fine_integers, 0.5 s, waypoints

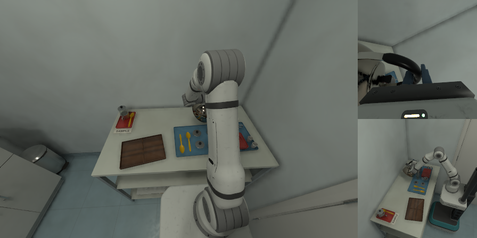R 622 -150 1130, 34 -93 -15, -25 -24 94, 18. Base. Camera 6 146 1571, 69 -4 -72, -6 -100 0
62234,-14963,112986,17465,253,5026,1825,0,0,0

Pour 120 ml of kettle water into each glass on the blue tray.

62442,-14585,113242,17403,291,4990,0,11,-1,-5
